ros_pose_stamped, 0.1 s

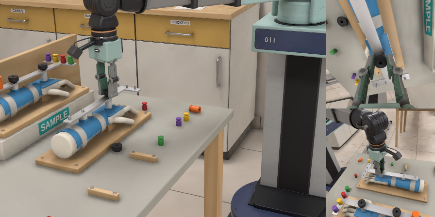R 668 -358 100, 0 0 -100, -29 -96 0, 24. Camera 1678 291 516, -84 -41 -37, -43 90 -2
pose: {position: {x: 0.6684, y: -0.3579, z: 0.0998}, orientation: {x: -0.989, y: 0.145, z: 0.001, w: 0.000}}
gripper: {position: 0.0243}

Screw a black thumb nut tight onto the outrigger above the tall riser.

pose: {position: {x: 0.6683, y: -0.3580, z: 0.0998}, orientation: {x: -0.989, y: 0.150, z: 0.001, w: 0.000}}
gripper: {position: 0.0001}
